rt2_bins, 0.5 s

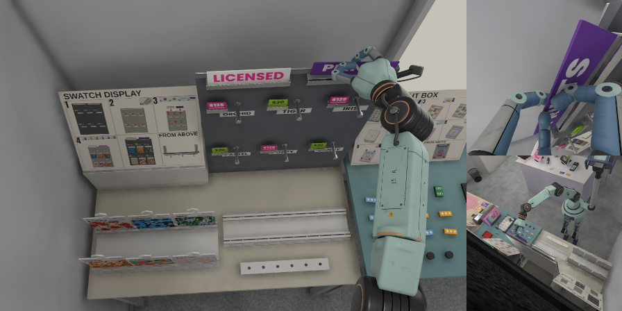R 791 -121 676, 92 12 -37, -39 29 -87, 18, tips 0 12 130, 17 10 109, -16 10 108. Base. Camera 207 200 1425, 41 -2 -91, -5 -100 0

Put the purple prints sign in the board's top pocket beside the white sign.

0 128 128 125 129 127 128 219 128 128 128 128 128 128 128 128 128 128 128 128
